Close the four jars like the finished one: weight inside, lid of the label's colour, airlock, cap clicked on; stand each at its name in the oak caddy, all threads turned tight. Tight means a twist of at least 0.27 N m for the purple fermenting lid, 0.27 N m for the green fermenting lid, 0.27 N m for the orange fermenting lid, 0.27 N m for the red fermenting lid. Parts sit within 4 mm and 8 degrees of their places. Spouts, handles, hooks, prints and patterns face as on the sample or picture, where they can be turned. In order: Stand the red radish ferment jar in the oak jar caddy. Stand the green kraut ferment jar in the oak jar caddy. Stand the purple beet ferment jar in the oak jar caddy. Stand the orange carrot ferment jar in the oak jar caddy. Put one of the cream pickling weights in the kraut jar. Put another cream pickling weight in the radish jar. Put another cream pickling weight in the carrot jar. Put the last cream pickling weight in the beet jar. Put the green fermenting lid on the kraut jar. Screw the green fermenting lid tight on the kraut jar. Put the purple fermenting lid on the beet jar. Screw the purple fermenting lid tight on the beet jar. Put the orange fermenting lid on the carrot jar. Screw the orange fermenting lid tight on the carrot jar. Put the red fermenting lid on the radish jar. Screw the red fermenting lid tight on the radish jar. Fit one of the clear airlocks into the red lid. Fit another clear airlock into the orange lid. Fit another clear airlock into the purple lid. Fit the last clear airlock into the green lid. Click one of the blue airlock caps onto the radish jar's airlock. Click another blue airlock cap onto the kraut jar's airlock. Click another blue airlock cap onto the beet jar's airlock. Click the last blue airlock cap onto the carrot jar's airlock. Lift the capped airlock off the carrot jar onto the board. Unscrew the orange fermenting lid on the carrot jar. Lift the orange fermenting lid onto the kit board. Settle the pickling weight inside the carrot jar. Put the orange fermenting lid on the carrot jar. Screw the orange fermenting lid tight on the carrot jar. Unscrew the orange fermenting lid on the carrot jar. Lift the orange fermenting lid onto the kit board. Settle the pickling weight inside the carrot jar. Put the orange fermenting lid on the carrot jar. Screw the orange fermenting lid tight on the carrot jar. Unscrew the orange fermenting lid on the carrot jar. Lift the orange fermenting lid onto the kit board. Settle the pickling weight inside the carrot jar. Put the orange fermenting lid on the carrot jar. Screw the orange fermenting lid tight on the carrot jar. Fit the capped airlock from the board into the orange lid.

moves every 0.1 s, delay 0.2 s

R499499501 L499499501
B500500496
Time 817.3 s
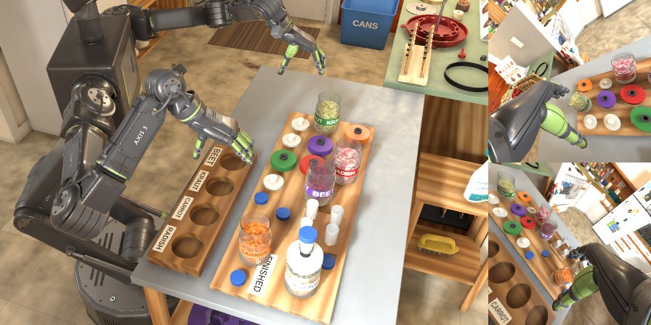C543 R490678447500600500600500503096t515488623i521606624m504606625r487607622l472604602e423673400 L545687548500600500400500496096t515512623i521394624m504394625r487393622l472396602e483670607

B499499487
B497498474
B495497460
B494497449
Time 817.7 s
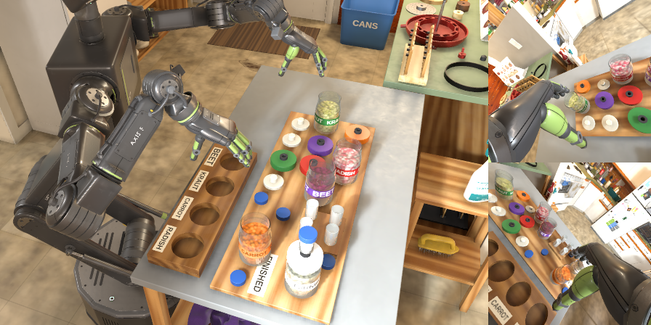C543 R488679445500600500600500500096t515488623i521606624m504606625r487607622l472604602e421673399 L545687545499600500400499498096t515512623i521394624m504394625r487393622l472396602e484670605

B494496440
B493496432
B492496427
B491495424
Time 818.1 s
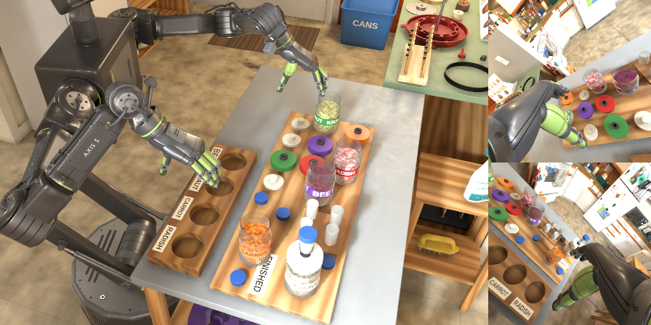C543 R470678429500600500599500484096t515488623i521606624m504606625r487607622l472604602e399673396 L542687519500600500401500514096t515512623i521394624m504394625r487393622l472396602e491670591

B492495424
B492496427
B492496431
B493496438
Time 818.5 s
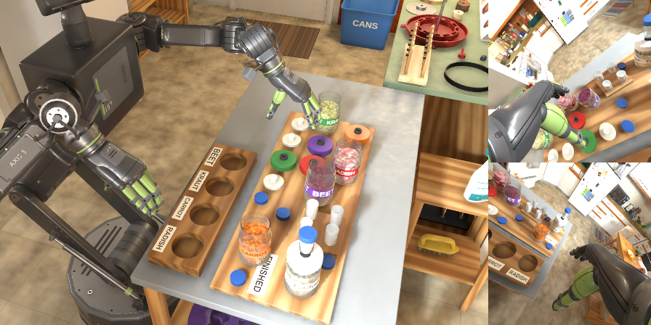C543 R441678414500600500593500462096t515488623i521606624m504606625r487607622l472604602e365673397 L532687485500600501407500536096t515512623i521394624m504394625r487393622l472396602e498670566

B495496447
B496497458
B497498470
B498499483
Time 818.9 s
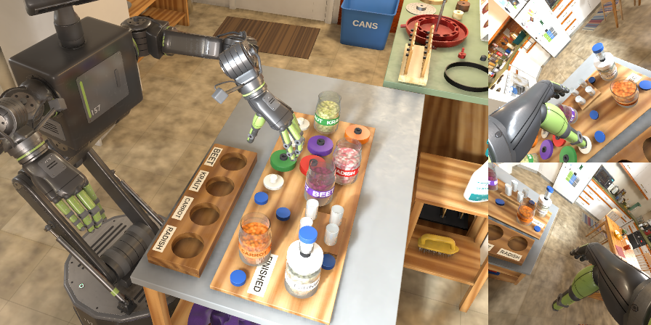C543 R417678406500600500585500447096t515488623i521606624m504606625r487607622l472604602e338673404 L519687460500600501415500552096t515512623i521394624m504394625r487393622l472396602e500670545

hold
hold
hold
hold
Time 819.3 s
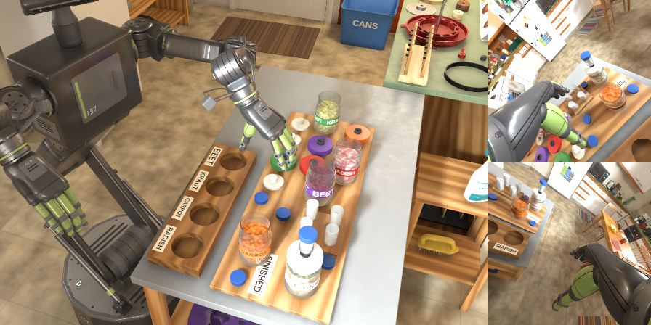C543 R411679405500600500582500443096t515488623i521606624m504606625r487607622l472604602e329673407 L515687455500600501417500556096t515512623i521394624m504394625r487393622l472396602e500670538

hold
L501488503t500496501i500504501m500505500r500505500l500503502
L504479505500499500500
L512484510500497500500t500496501i500506501m500505500r500505500l500503502
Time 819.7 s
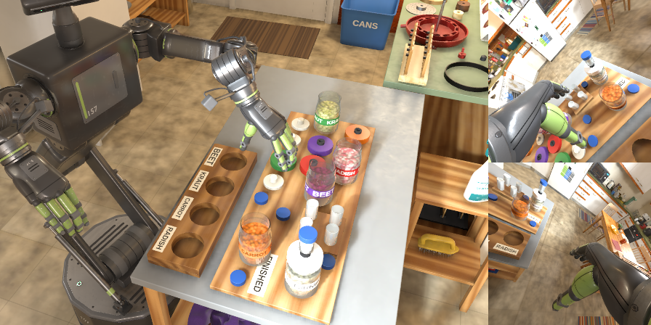C543 R411679405500600500582500443096t515488623i521606624m504606625r487607622l472604602e329673407 L515687455500600501417499556096t515512623i521395624m504394625r487393622l472396602e500670539

L520496515500495500500t500494501i500503501m500501500r500504500l500503502
L530506522500493500500t500482503i500509502m500504501
L537513527499491500500t500494501i500503500m500502500
L543516531499490500500t500485501i500508501m500505500
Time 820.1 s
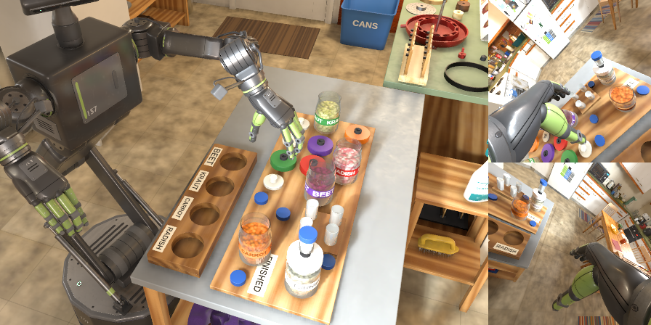C543 R411679405500600500582500443096t515488623i521606624m504606625r487607622l472604602e329673407 L522682459500600501414499551090t515505625i521401626m504399625r488400622l472401605e500667540

L545517533500489500500t500508499i500495499m500499500
L545517533500489500500t500509498i500496499m500499500e505506521
L545517533500489499500e504506521
L545517532500489499500e503505515
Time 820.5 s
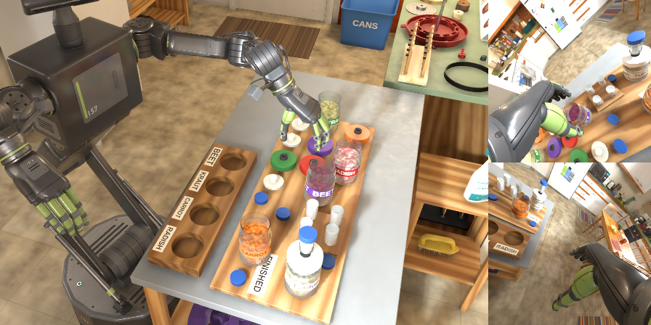C543 R411678405500600500582500443096t515488623i521606624m504606625r487607622l472604602e329673407 L540690472499600500407499537080t515498626i521404627m504402626r488401622l472402606e503671549

L546518533500489500500e502506511
L545517532500489500500i500499500e501503509
L544517531499489499500
L537515527499491499500
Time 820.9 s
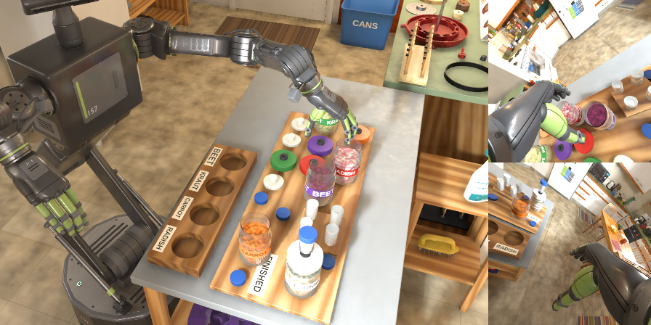C543 R411678405500600500582500443096t515488623i521606624m504606625r487607622l472604602e329673407 L560698486499600500402499522088t515504624i521402626m504401626r488401622l472402606e505673556

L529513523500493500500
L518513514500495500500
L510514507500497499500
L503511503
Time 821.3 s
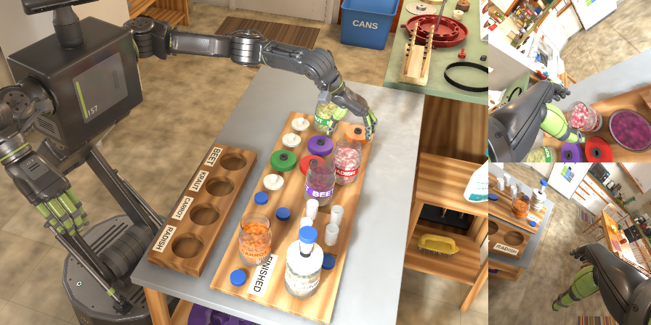C543 R411678405500600500582500443096t515488623i521606624m504606625r487607622l472604602e329673407 L575704497499600500400499510088t515505624i521401626m504401626r488401622l472402606e505675558

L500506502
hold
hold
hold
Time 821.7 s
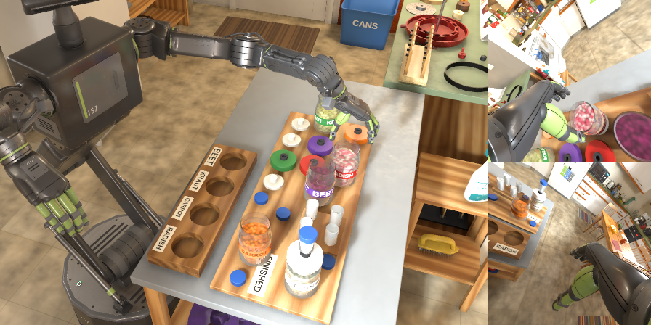C543 R411678405500600500582500443096t515488623i521606624m504606625r487607622l472604602e329673407 L576709498500600500400500508088t515505624i521401626m504401626r488401622l472402606e505677558

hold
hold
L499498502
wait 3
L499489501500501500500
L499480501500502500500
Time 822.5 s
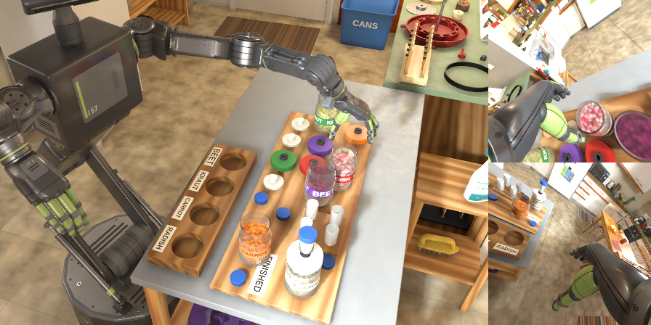C543 R411678405500600500582500443096t515488623i521606624m504606625r487607622l472604602e329673407 L576709498500600500400500508088t515505624i521401626m504401626r488401622l472402606e505677559

L497480499500507500500
L496488498500513500500
L495496497500519500500
L493501495500523500500
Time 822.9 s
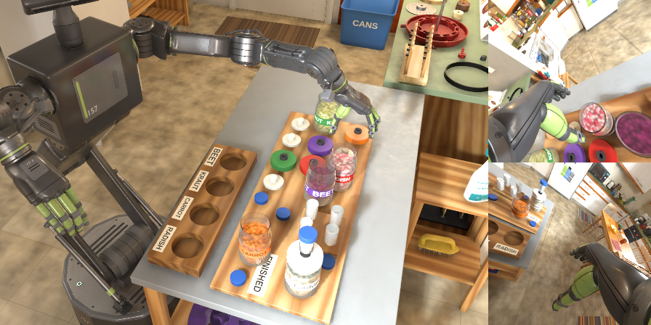C543 R411678405500600500582500443096t515488623i521606624m504606625r487607622l472604602e329673407 L576702497500600500401500515088t515505624i521401626m504401626r488401622l472402606e505674559

L492503494499527500500
L492503493499529500500
L492504494500525500500
L494505496500518500500
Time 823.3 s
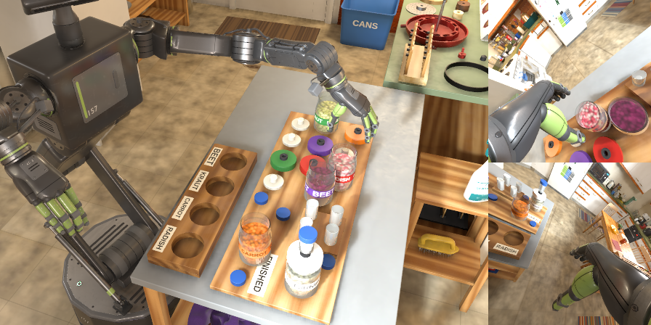C543 R411678405500600500582500443096t515488623i521606624m504606625r487607622l472604602e329673407 L573703495500600500410500544088t515505624i521401626m504401626r488401622l472402606e505676562

L496508498499512500500
L498511500500507500500
L499509501
L499504501e500499502
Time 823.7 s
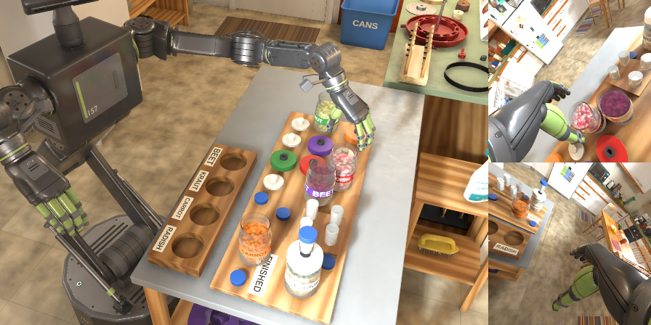C543 R411678405500600500582500443096t515488623i521606624m504606625r487607622l472604602e329673407 L571706492500600500427500568088t515505624i521401626m504401626r488401622l472402606e505678563

L499501501
hold
hold
L500506500
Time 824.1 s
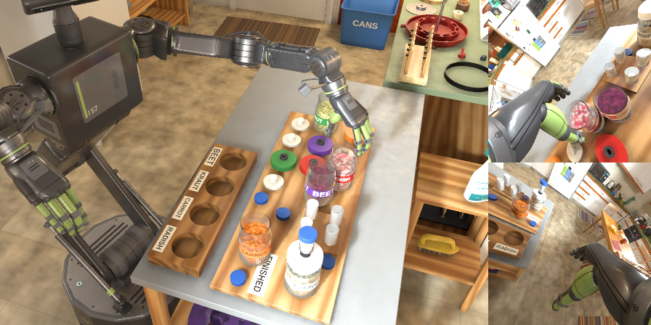C543 R411678405500600500582500443096t515488623i521606624m504606625r487607622l472604602e328673407 L571709492500600500429500570088t515505624i521401626m504401626r488401622l472402606e505679564

L501514499
L501517499
L500515500
L499513501
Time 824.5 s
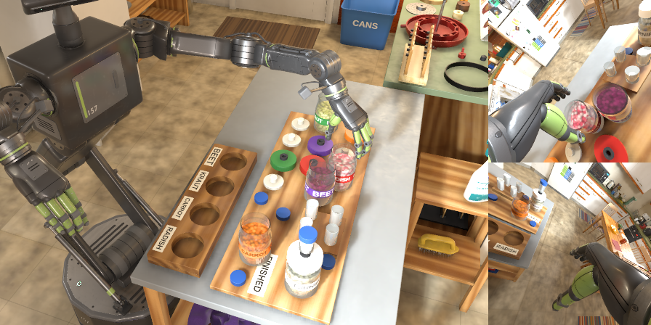C543 R411678405500600500582500443096t515488623i521606624m504606625r487607622l472604602e328673407 L571712492500600500429500570088t515505624i521401626m504401626r488401622l472402606e505680563

L499512502
L499507502
hold
hold
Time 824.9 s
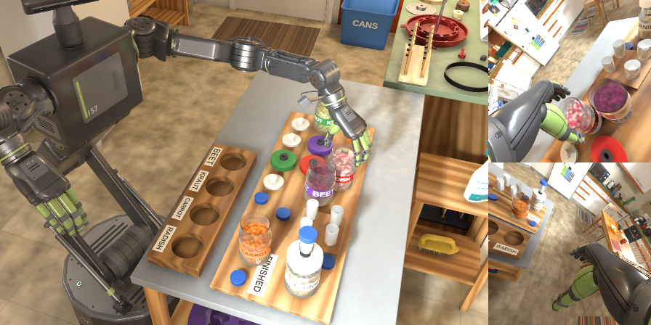C543 R411678405500600500582500443096t515488623i521606624m504606625r487607622l472604602e328673407 L571718492500600500429500570088t515505624i521401626m504401626r488401622l472402606e504683564

Lt500487500i500511500m500511500r500512500l500510503
Ll500511503
Lt500488500i500510500m500511500r500512500l500512502
Lt500499500i500510500m500512500r500511500l500502500
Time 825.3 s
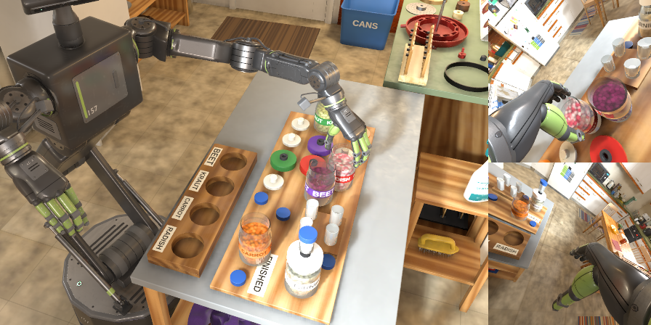C543 R411678405500600500582500443096t515488623i521606624m504606625r487607622l472604602e328673407 L571719492500600500429500570075t515498625i521408626m504407626r488408622l472409609e504684564

Lt500491500i500502500m500502500r500503500l500499499
Lt501470497i500510500m500505499
Lt503451489i499519498m500509498
Lt504449485i499524496m500513497
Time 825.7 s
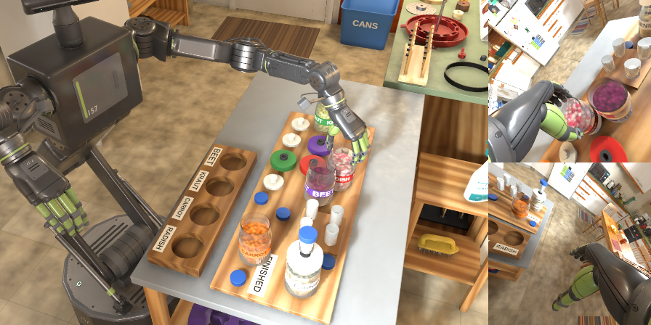C543 R411678405500600500582500443096t515488623i521606624m504606625r487607622l472604602e328673407 L571719492500600500429500570066t516495624i521414626m504413626r488418622l473415610e504684564

L500491500t504451485i499528496m501518497r500508499l500501500
L500478500i499530496m501519497l500502500
L500458500t503453485
L499441501r501508499
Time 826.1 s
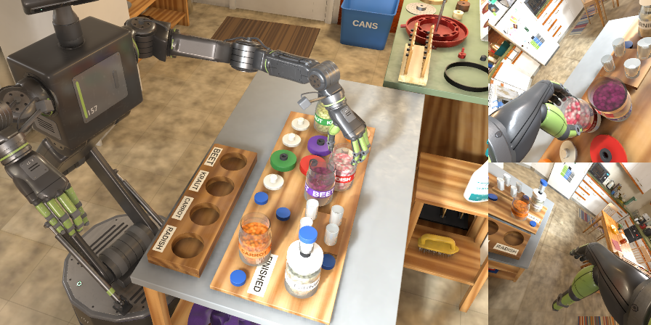C543 R411678405500600500582500443096t515488623i521606624m504606625r487607622l472604602e329673407 L571717492499600501429499570063t516489625i521412626m504410625r487416622l473415610e504683564

L497432501
L495432500
L489437495500498499500t501453485i499528496
L478443488500496499500e496468489
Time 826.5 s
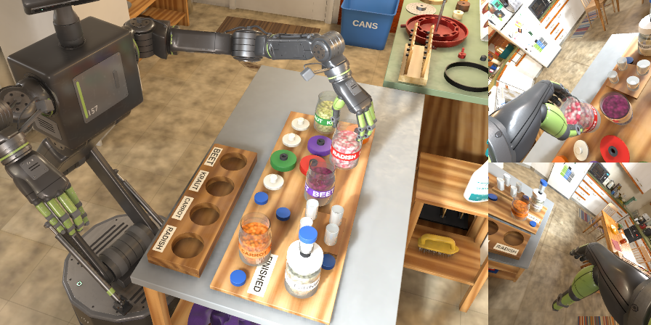C543 R411678406500600500582500443096t515488623i521606624m504606625r487607622l472604602e328672407 L571694492500600500429500570063t517490625i521413626m504411626r487417621l473416610e505673561

L465458482500495500500t501454486m501518497
L454477476500493500500
L449497472500492500500
L448510471500491500500t501455487i499527496m501517497r501507500
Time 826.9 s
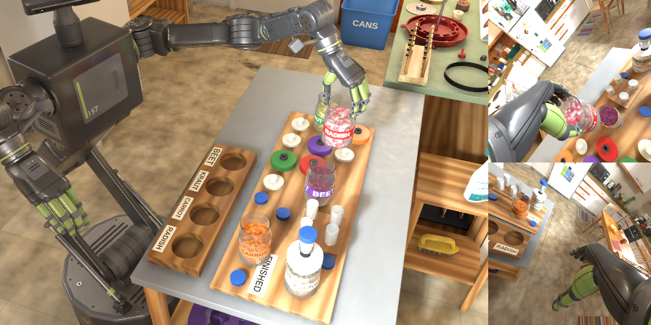C543 R411678405500600500582500443096t515488623i521606624m504606625r487607622l472604602e329673407 L557673483500600500423500564063t516490625i521413626m504411626r487417621l473416610e504661556

L449515472500491501500
L449516472500492501500
L449516472500492500500t501456487i499526496e495506478
L448516472500491500500t501456488i499525497e493506474
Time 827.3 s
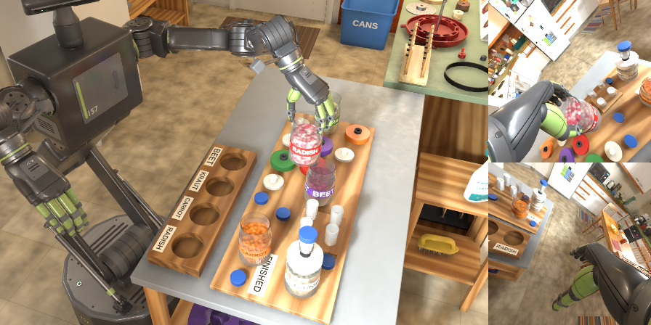C543 R411678405500600500582500443096t515488623i521606624m504606625r487607622l472604602e329673407 L538678472500600500417500555063t516490625i521413626m504411626r487417622l473416610e504665553

L449516472500491500500e491504471
Re500499500 L449516472500492501500t501456488m501516497
L448517472500492501500e486498467
L448517472500491500500e483485467
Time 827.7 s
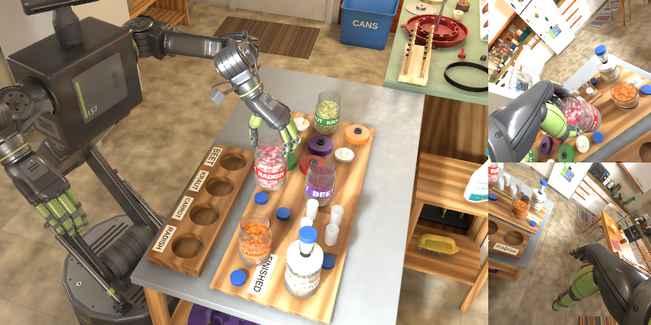C543 R411678405500600500582500443096t515488623i521606624m504606625r487607622l472604602e329672407 L513687457500600500410500543063t516491625i521413625m504412625r487417622l473416610e500668539

L449515472499491500500e480474467
L449516472500491500500e475476465
L450515473500492500500e470486460
L449516473500492501500e465484461
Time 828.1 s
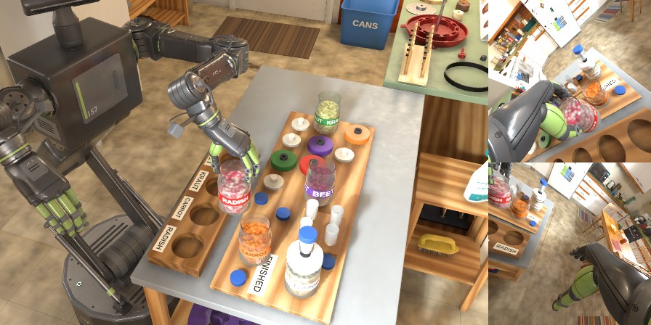C543 R411679405500600500582500443096t515488623i521606624m504606625r487607622l472604602e329673407 L494695446500600500405500532063t515491625i521413625m504411625r487417622l473416610e494663528

L454515475499492501500e463486463
L462511479499493500500e466495469
L472511486500496500500e475505478
L484513493500498500500e485509486
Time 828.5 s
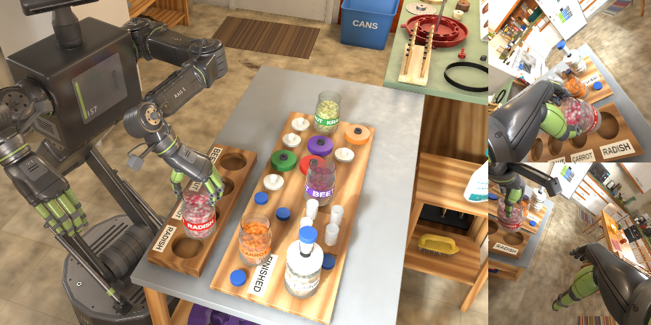C543 R411679405500600500582500443096t515488623i521606624m504606625r487607622l472604602e329673407 L473703434500600500402500521063t515491625i521413625m504411625r487417622l473416610e480656512

L493512498e492508492
L497506500500499500500e495504496
L499501502e498502499
L500498502e499500500
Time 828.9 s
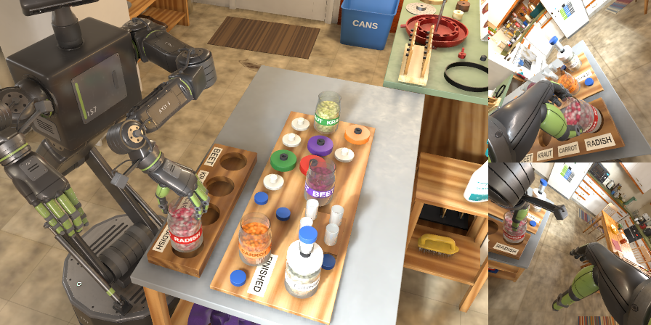C543 R411679405500600500582500443096t515488623i521606624m504606625r487607622l472604602e330674406 L467709430500600500401500517063t515491625i521413625m504411625r487417622l473416610e473659505

Le499500500
Lt500457488
hold
hold
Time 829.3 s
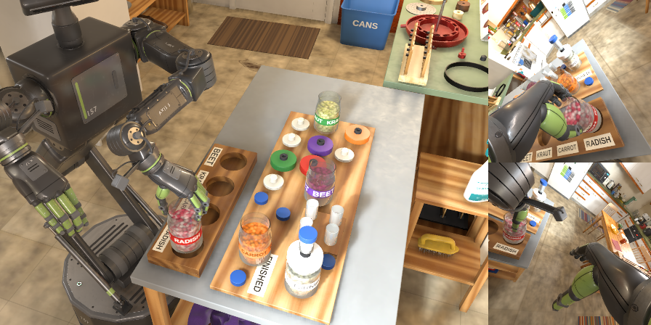C543 R411679405500600500582500443096t515488623i521606624m504606625r487607622l472604602e329673407 L467709430500600500401500517063t515491625i521413625m504411625r487417622l473416610e473659505

hold
hold
L500497502
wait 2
L500506502
L501514502t502456488
L500515502
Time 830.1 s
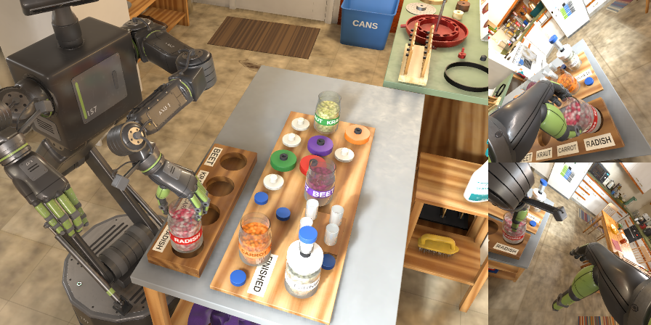C543 R411679405500600500582500443096t515488623i521606624m504606625r487607622l472604602e329673407 L467709430500600500401500517063t514491624i521414625m504412625r487417622l473416610e473660505

L500511502
L499508502
L499507502
hold
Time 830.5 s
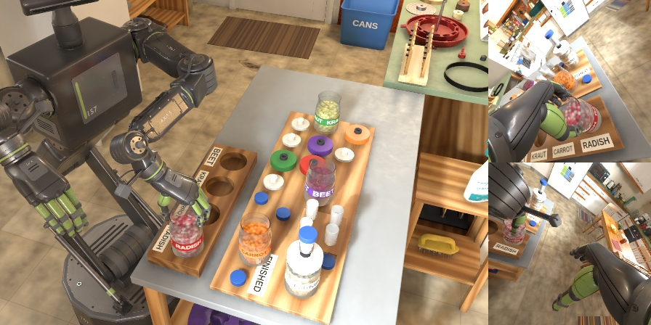C543 R411679405500600500582500443096t515488623i521606624m504606625r487607622l472604602e329673407 L467716430500600500401500517063t514491624i521413625m504412625r487417622l473416610e474663505

L500499501
L500499502
hold
L500500502t502466493i499518498m500512498r501505499
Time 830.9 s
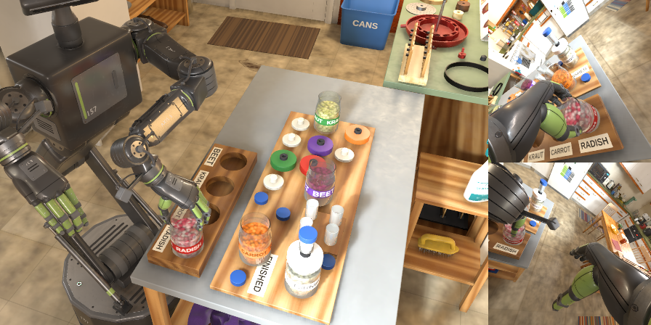C543 R411679405500600500582500443096t515488623i521606624m504606625r487607622l472604602e329673407 L467718430500600500401500517063t514491624i521413625m504412625r487417622l473416610e474665505

L500500502t500488499i500506500m500504500r500502500
L500497503t500501500i500499500m500499500r500499500l500499500
L500485503t499503500i500497500m500497500r500496500l500497500
L502472504t499504500i500495500m500495500r500495500l500495500e500482503
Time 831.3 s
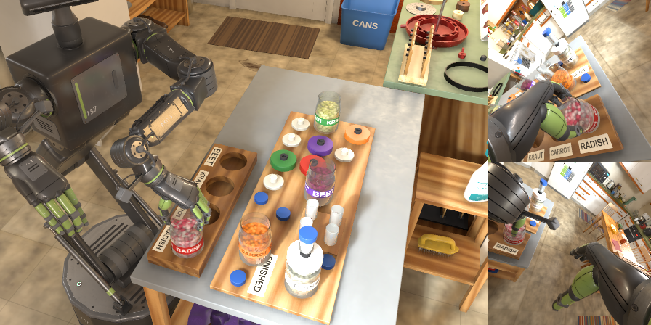C543 R411679405500600500582500443096t515488623i521606624m504606625r487607622l472604602e330673407 L467718430500600500401500517064t515491624i521413625m504411625r487417622l473416610e474665505

L508466512t499518498i500484499m500484500r500485500l500487496
L515470521t500514499i500491501m500489500
L524481530499501500500t500507500i500497500m500497500
L530491537t501498501m500504500l500496498
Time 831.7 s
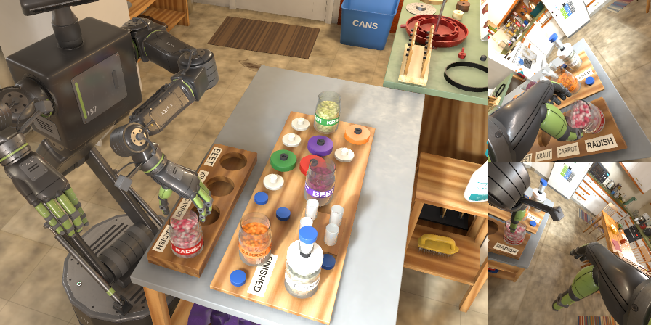C543 R411679405500600500582500443096t515488623i521606624m504606625r487607622l472604602e330673407 L469709432500600500401500517080t514499624i521404626m504404626r487410622l472409609e475659507

L535497543500501500500e534497541
L538499547l499498499e532497545
L539499549501501500500t500499500l499498499e530499550
L539498549e526500552
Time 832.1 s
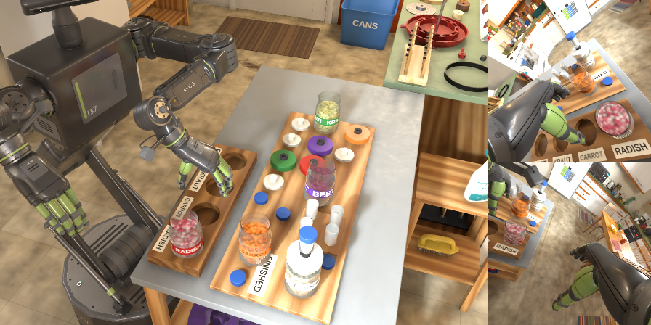C543 R411679405500600500582500443096t515488623i521606624m504606625r487607622l472604602e330674407 L481704447500600499402500518090t515506624i521402626m504401626r487401622l473403606e489656522

L540498550500501500500
L540499549
L540500549500501500500
L539499549e508503557
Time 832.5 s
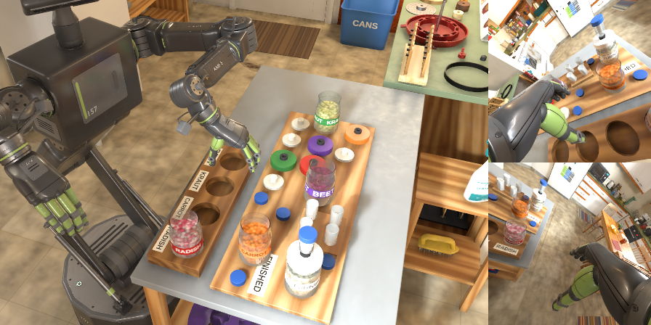C543 R411678405500600500582500443096t515488623i521606624m504606625r487607622l472604602e329673407 L498704468500600500402500520089t515505624i521401626m504401626r487401622l473404606e501656545

L539498549e503502556
L539498549501501500500e499504554
L539499549e496508552
L540499549500501500500e492507550
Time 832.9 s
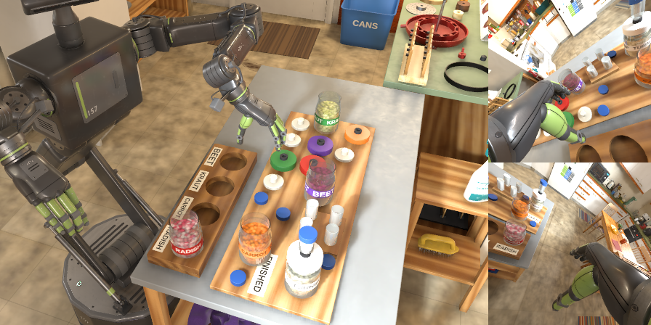C543 R411678405500600500582500443096t515488623i521606624m504606625r487607622l472604602e329673407 L515704489500600499402500521089t515505624i521401626m504401626r487401622l473404606e505658570

L540499549e489506547
L539499549e487506543
L540498549500501499500
L540499548
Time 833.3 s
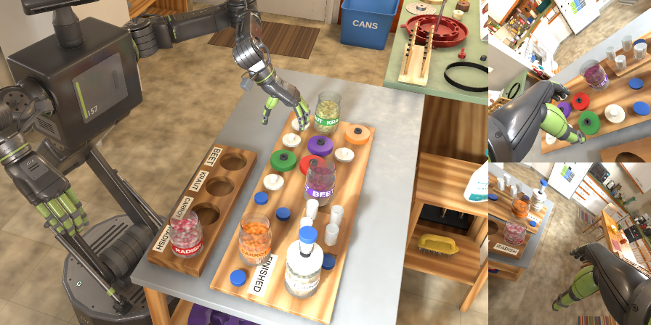C543 R411678405500600500582500443096t515488623i521606624m504606625r487607622l472604602e329674407 L535704513500600500402500522089t515505624i521401626m504401626r487401622l473404606e500662597

L539499548500501500500
L539499549
L539498549
L537499546500501499500e492501513
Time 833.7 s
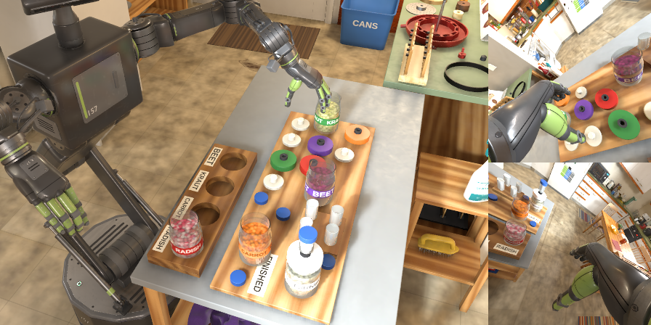C543 R411678406500600500582500443096t515488623i521606624m504606625r487607622l472604602e329674407 L550704531500600500403500524089t515505624i521401626m504401626r487401622l473404606e495664607

L532500540e494499509
Re500499500 L525501531
L516506520
L508510511
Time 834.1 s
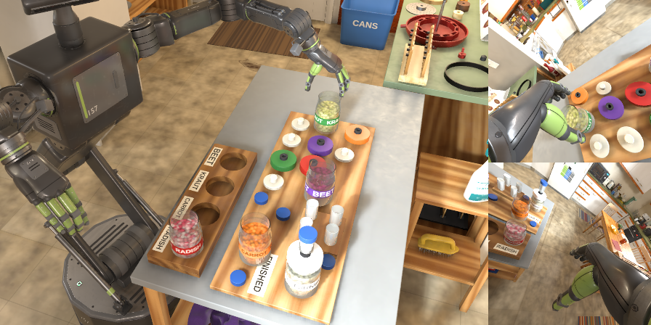C543 R411678406500600500582500443096t515488623i521606624m504606625r487607622l472604602e330674407 L566704550500600500403500525089t515505624i521401626m504401626r487401622l473404606e492665613

L503509505
L500505502500500500500
hold
hold
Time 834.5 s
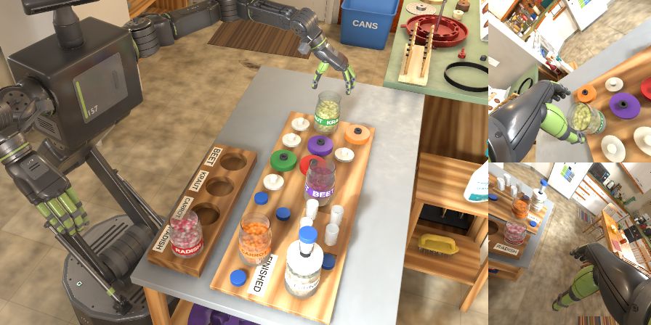C543 R411678406500600500582500443096t515488623i521606624m504606625r487607622l472604602e329673407 L571708557500600500403500525089t515505624i521401626m504401626r487401622l473404606e491667614

hold
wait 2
L498499499
hold
L499499499
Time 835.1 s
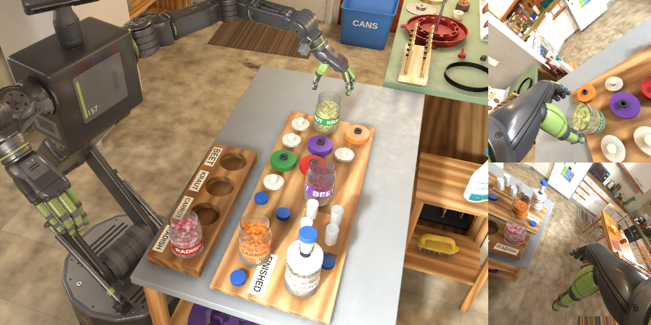C543 R411678406500600500582500443096t515488623i521606624m504606625r487607622l472604602e329673407 L571708557500600500403500525089t515505624i521401626m504401626r487401622l473404606e491667614

hold
hold
L499506500
L498513499
L498516499
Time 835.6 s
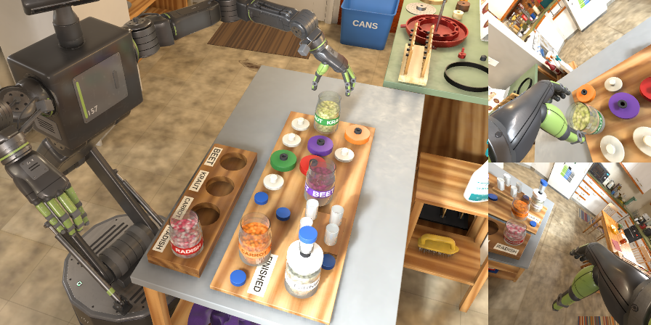C543 R411678406500600500582500443096t515488623i521606624m504606625r487607622l472604602e329673407 L570709556500600500403500525089t515505624i521401626m504401626r487401622l473404606e491667614

L499514500
L499513501
L499511500
L499506500
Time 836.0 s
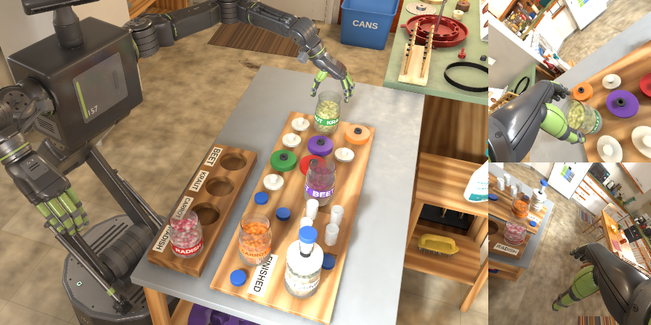C543 R411678406500600500582500443096t515488623i521606624m504606625r487607622l472604602e329673407 L570715556500600500403500525089t515505624i521401626m504401626r487401622l473404606e491668614

hold
hold
Lt500494500i500505500m500505500r500505500l500506502
Lt500488500i500511500m500511500r500511500l500512503
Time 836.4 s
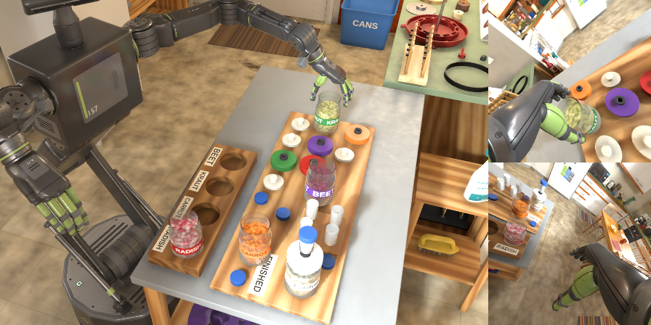C543 R411678406500600500582500443096t515488623i521606624m504606625r487607622l472604602e329673407 L570718556500600500403500525089t515505624i521401626m504401626r487401622l473404606e491669614

Lt500488500i500511500m500511500r500511500l500513502
Lt500489500i500510500m500511500r500511500l499502500
Lt500501500i500510500m500511500r500510500
Lt500482499i499506500m500503499r500503500
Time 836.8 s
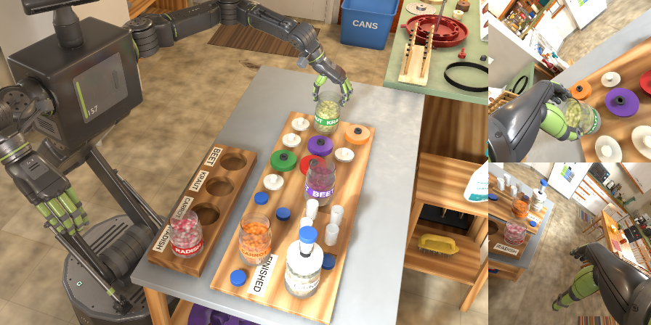C543 R411678406500600500582500443096t515488623i521606624m504606625r487607622l472604602e329673407 L570718556500600500403500525067t515495624i521413626m504412626r487412622l473418611e491669614

Lt502462494i499513499m500507498
Lt504447486i499521497m500511497
L499497501t503451487m501513498r501504499
L499487500t503451485i499528495m501519497r501508499l500503500
